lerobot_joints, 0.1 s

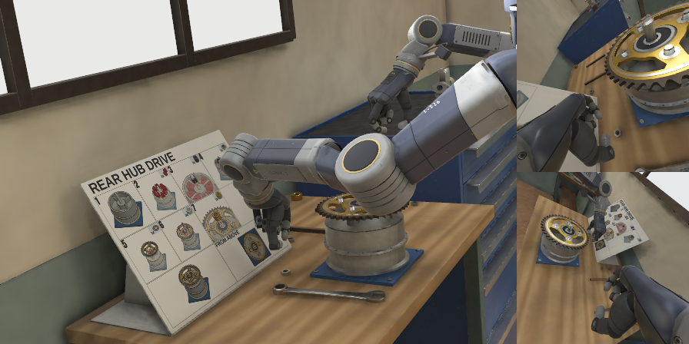R joints 95 71 -79 112 92 -73 -26, 392 -321 205, 0 1 -100, 77 64 1, 17, tips 17 25 107, 17 70 108, 6 43 74, -10 40 66, -22 39 60. L joints 9 62 -63 44 86 -70 -67, 580 -5 60, 0 0 -100, -2 100 0, 17, tips 17 -24 107, 17 -70 108, 6 -43 74, -10 -40 66, -21 -39 59. Torso joints 620. Base. Camera 171 1263 544, 32 -92 -24, -95 -29 -12
{"right_j1.pos": 94.6, "right_j2.pos": 71.1, "right_j3.pos": -78.6, "right_j4.pos": 112.0, "right_j5.pos": 92.5, "right_j6.pos": -73.4, "right_j7.pos": -26.4, "right_grip.pos": 18, "right_thumb_x.pos": 17.0, "right_thumb_y.pos": 24.6, "right_thumb_z.pos": 106.6, "right_index_x.pos": 17.3, "right_index_y.pos": 69.7, "right_index_z.pos": 107.5, "right_middle_x.pos": 6.1, "right_middle_y.pos": 43.2, "right_middle_z.pos": 73.9, "right_ring_x.pos": -9.6, "right_ring_y.pos": 40.3, "right_ring_z.pos": 65.7, "right_little_x.pos": -21.6, "right_little_y.pos": 38.6, "right_little_z.pos": 59.8, "left_j1.pos": 9.0, "left_j2.pos": 62.4, "left_j3.pos": -62.8, "left_j4.pos": 43.7, "left_j5.pos": 85.8, "left_j6.pos": -69.8, "left_j7.pos": -67.0, "left_grip.pos": 18, "left_thumb_x.pos": 17.2, "left_thumb_y.pos": -24.1, "left_thumb_z.pos": 106.8, "left_index_x.pos": 17.0, "left_index_y.pos": -69.6, "left_index_z.pos": 108.0, "left_middle_x.pos": 6.5, "left_middle_y.pos": -43.2, "left_middle_z.pos": 73.9, "left_ring_x.pos": -9.9, "left_ring_y.pos": -40.0, "left_ring_z.pos": 65.8, "left_little_x.pos": -21.1, "left_little_y.pos": -39.0, "left_little_z.pos": 59.3, "t1.pos": 619.8, "forward.pos": 0.0, "left.pos": 0.0, "turn_left.pos": 0.0}

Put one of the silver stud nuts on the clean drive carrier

{"right_j1.pos": 94.6, "right_j2.pos": 71.1, "right_j3.pos": -78.5, "right_j4.pos": 112.0, "right_j5.pos": 92.5, "right_j6.pos": -73.5, "right_j7.pos": -26.4, "right_grip.pos": 18, "right_thumb_x.pos": 17.0, "right_thumb_y.pos": 24.7, "right_thumb_z.pos": 106.6, "right_index_x.pos": 18.0, "right_index_y.pos": 69.3, "right_index_z.pos": 107.8, "right_middle_x.pos": 6.1, "right_middle_y.pos": 43.2, "right_middle_z.pos": 73.6, "right_ring_x.pos": -9.7, "right_ring_y.pos": 40.4, "right_ring_z.pos": 65.1, "right_little_x.pos": -21.4, "right_little_y.pos": 38.6, "right_little_z.pos": 59.9, "left_j1.pos": 8.9, "left_j2.pos": 62.1, "left_j3.pos": -62.7, "left_j4.pos": 43.4, "left_j5.pos": 85.7, "left_j6.pos": -69.4, "left_j7.pos": -67.1, "left_grip.pos": 17, "left_thumb_x.pos": 17.2, "left_thumb_y.pos": -25.1, "left_thumb_z.pos": 106.3, "left_index_x.pos": 17.0, "left_index_y.pos": -68.5, "left_index_z.pos": 107.5, "left_middle_x.pos": 6.5, "left_middle_y.pos": -43.2, "left_middle_z.pos": 74.0, "left_ring_x.pos": -9.9, "left_ring_y.pos": -40.0, "left_ring_z.pos": 65.2, "left_little_x.pos": -20.8, "left_little_y.pos": -38.9, "left_little_z.pos": 59.4, "t1.pos": 619.8, "forward.pos": 0.1, "left.pos": 0.0, "turn_left.pos": 0.0}
